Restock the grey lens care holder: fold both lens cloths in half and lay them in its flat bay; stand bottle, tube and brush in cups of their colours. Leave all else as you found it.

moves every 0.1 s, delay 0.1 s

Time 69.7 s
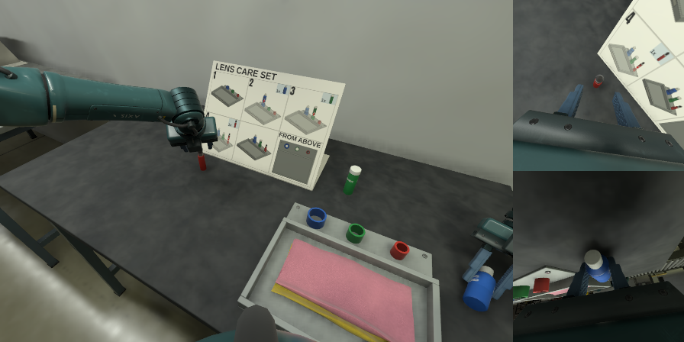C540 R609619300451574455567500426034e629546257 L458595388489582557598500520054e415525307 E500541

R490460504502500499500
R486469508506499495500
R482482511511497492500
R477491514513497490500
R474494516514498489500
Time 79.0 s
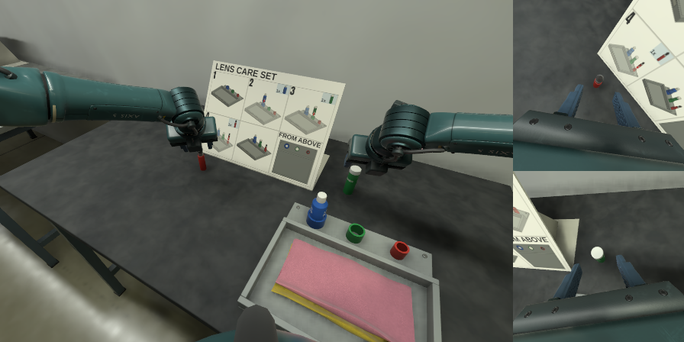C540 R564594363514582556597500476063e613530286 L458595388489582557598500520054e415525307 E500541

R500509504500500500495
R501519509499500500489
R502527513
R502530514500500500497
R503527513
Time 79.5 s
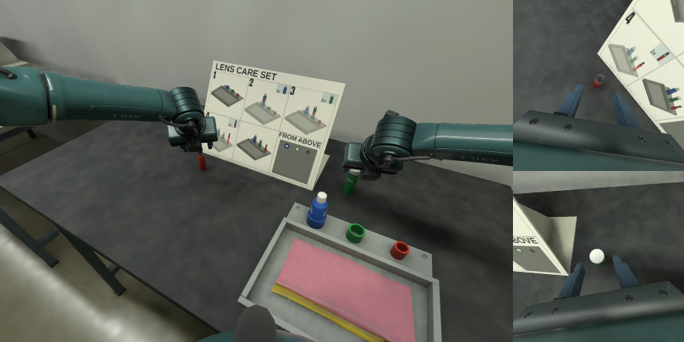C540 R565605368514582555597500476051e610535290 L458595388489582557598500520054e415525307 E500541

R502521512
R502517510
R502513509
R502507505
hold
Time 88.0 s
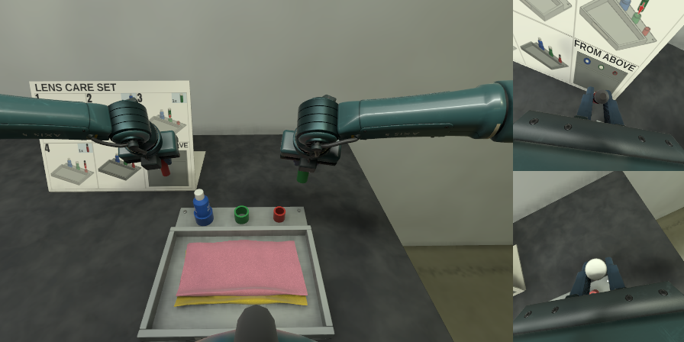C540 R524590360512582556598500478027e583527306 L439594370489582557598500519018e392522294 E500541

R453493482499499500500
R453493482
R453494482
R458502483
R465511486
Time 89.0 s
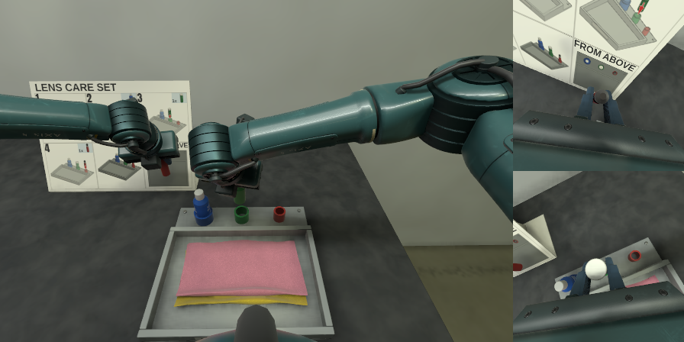C540 R490594348512582556598500479027e556529312 L439594370489582557598500519018e392522294 E500541

hold
hold
R501509502
R502519503
R501520503
R501516502
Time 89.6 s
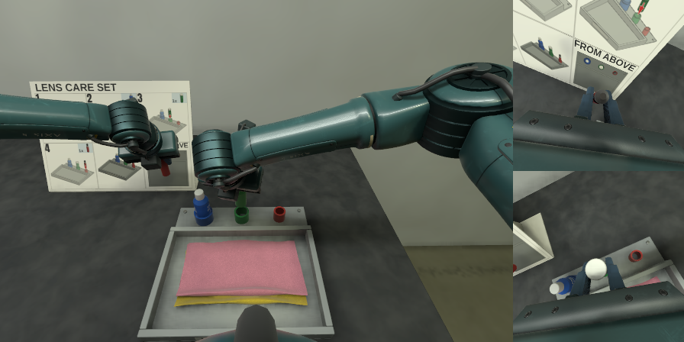C540 R491599349512582556598500479027e556533312 L439594370489582557598500519018e392522294 E500541

R500509501
R500503500
hold
hold
R500501500
R500503500
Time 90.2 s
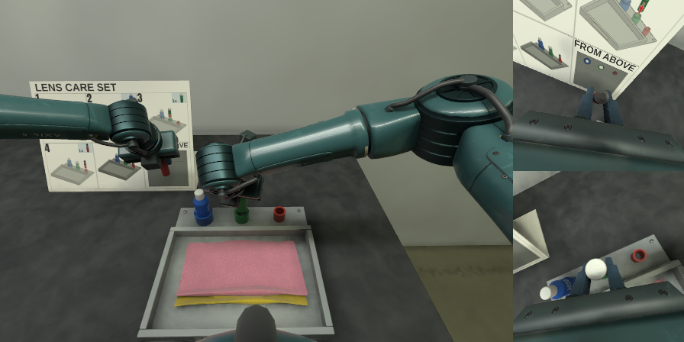C540 R491603349512582556598500479027e556534312 L439594370489582557598500519018e392522294 E500541

R500505500
R500505500
R500505499
R500505499
R500506500
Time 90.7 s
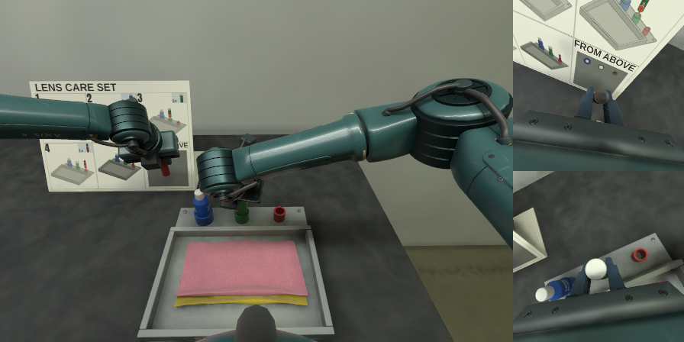C540 R491605349512582556598500479027e555536312 L439594370489582557598500519018e392522294 E500541

R500506501
R500505500
R500505500
R500506500
R501506500
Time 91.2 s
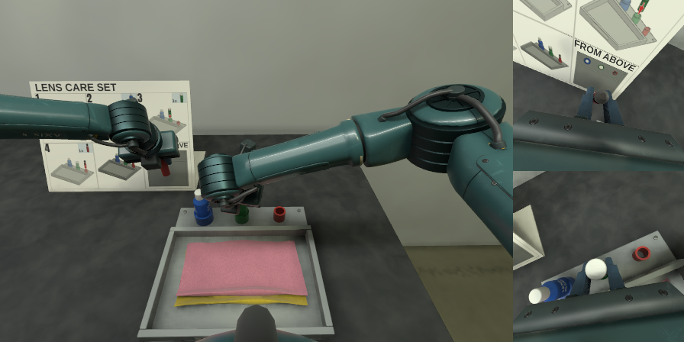C540 R491608349512582556598500479027e555537312 L439594370489582557598500519018e392522294 E500541

R501506500
R501505500
R500505501
R500506501
R501506500
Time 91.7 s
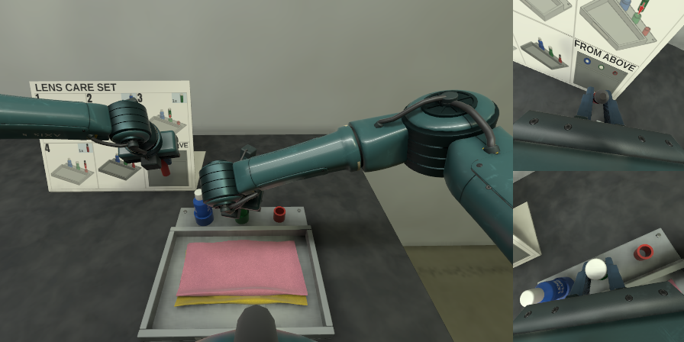C540 R491611349512582556598500479027e554539312 L439594370489582557598500519018e392522294 E500541

R501507500
hold
R500501501
hold
hold
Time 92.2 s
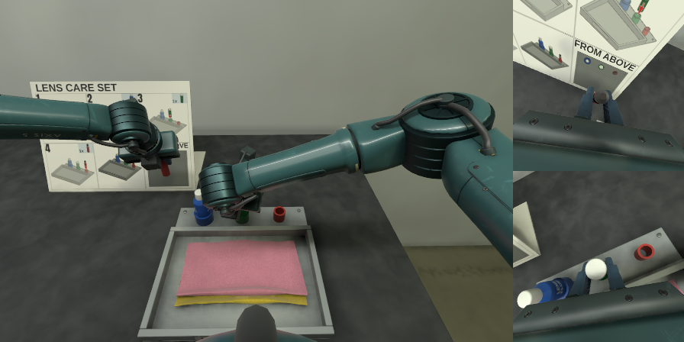C540 R491611349512582556598500479027e554539312 L439594370489582557598500519018e392522294 E500541

hold
hold
hold
R500501500500500500516
hold
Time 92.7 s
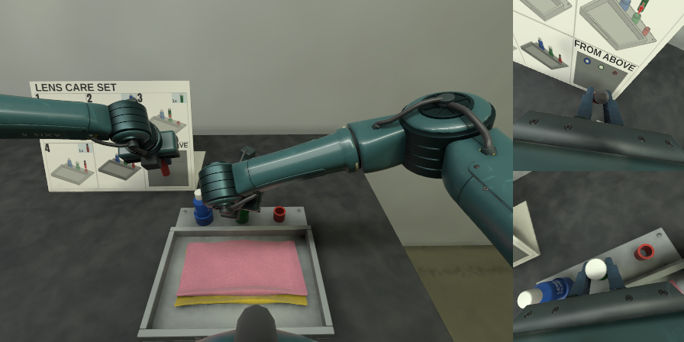C540 R491612349512582556598500479031e554539312 L439594370489582557598500519018e392522294 E500541

R500500500
hold
hold
hold
R499489495
R499477490 L502499500
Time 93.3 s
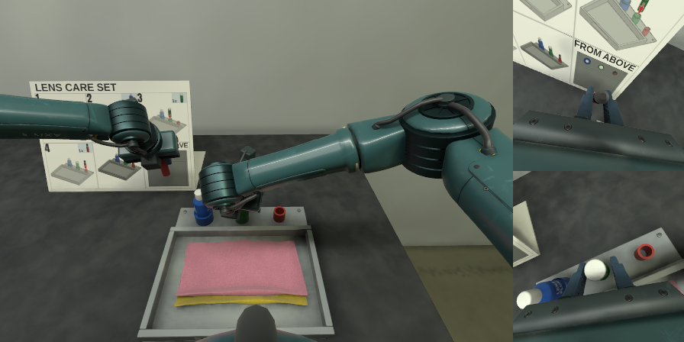C540 R491611349512582556598500479043e554538312 L439594370489582557598500519018e392522294 E500541

R500466485 L510496497
R505461483500500500510 L521492494
R522468488 L532489491
R540479494500500500515 L541487488
R549487499 L546488487
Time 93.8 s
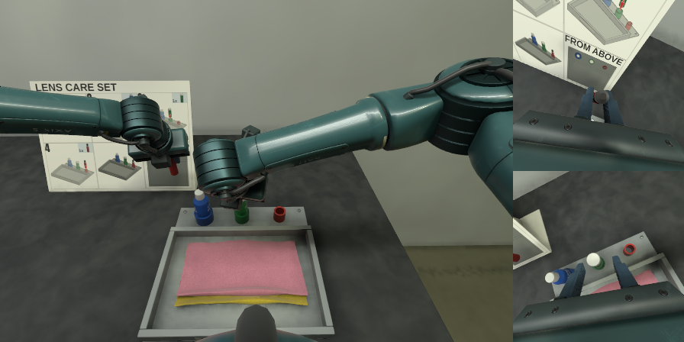C540 R497594342512582556598500480057e566527311 L450590367489582557598500519018e399519298 E500541

R551492501500501500509 L547490487
R552494501 L548493486e535491515
R553493501500500499509 L548495486e537491514
R553493501 L548495486500499500500
R551493501500500500510 L548497487
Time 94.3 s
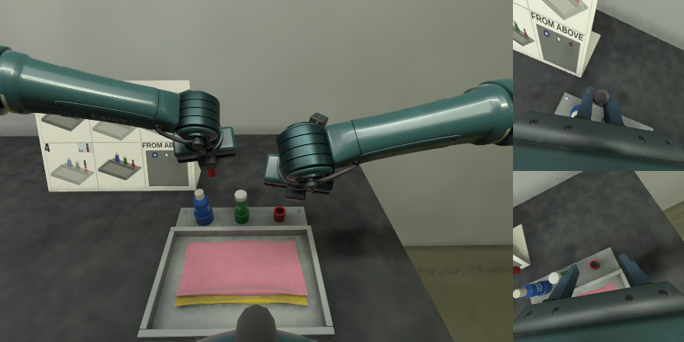C540 R526589341512582556598500479079e594524300 L476586359489581557598500520018e418515306 E500541

R551494501 L548499487
R551493501500501499509 L547501486
R552492501 L547503485
R552493501500500499509 L547506486
R551493501 L541513488
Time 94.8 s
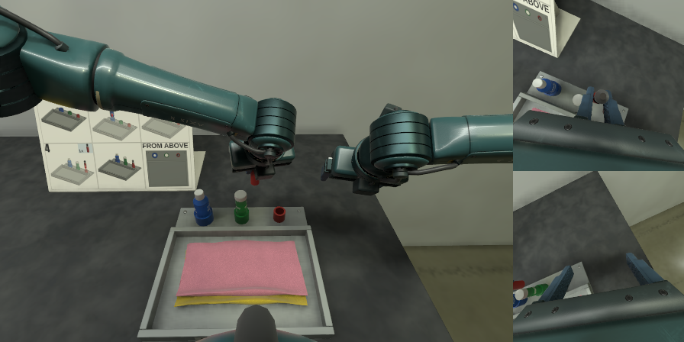C540 R554585342512582556598500479101e617526279 L502586351488581557598500520018e442517310 E500541

R548493501500500500505 L531521491
R539494501 L516522495500500499500
R528496501 L505519498
R514498501 L500511500
hold
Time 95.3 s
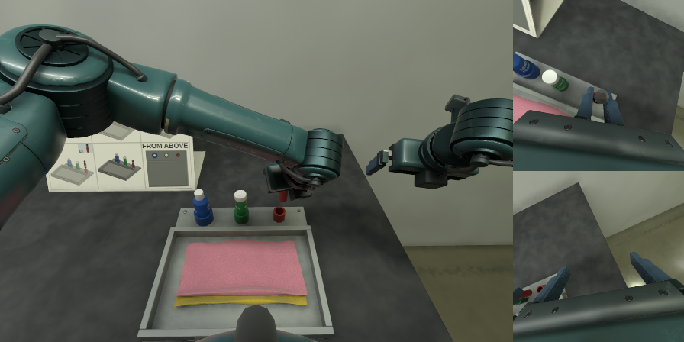C540 R575583342511582556598500480110e626531264 L513596348488582557598500521018e451523311 E500541

hold
hold
hold
L498508502
L496516503
R500500500 L496518502
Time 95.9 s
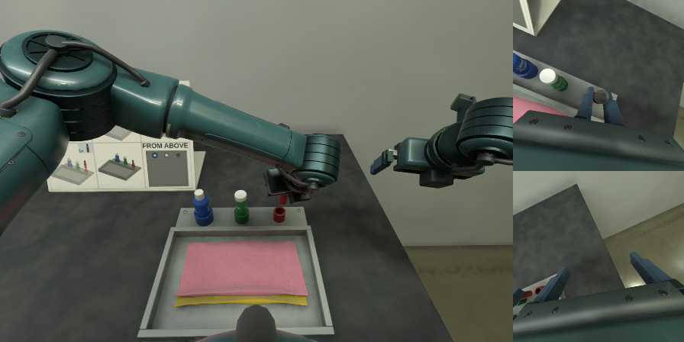C540 R575582342512582556598500479110e626531264 L513599349488582557598500520018e451525311 E500541

L498514501
L500508500
L500503500
hold
hold
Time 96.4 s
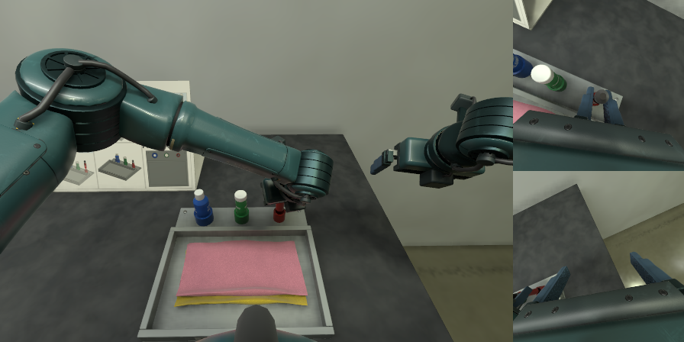C540 R575582342512582556598500479110e626531264 L512604349489582557598500520018e451528311 E500541

hold
L500502500
L500505500
L500506499
L500505499
L500505500
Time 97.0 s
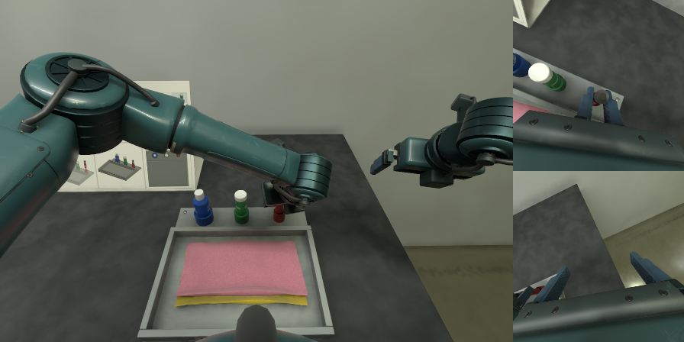C540 R575582342512582556598500479110e626531264 L512606349489582557598500520018e451529311 E500541

L500506500
L500506500
L500506500
L500506500
L500506500
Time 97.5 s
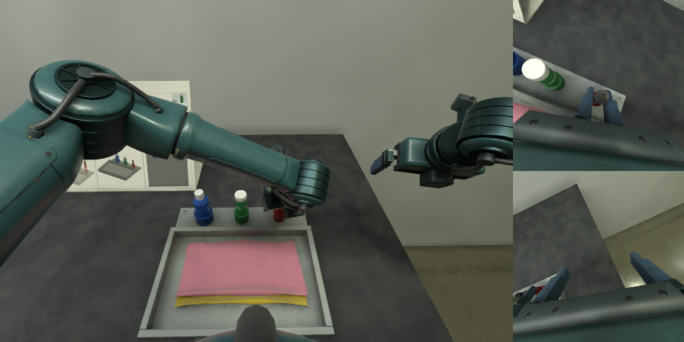C540 R575582342512582556598500479110e626531264 L512609349489582557598500521018e452531312 E500541

L500505500
L500505500
L500506500
L500506500
L500506500
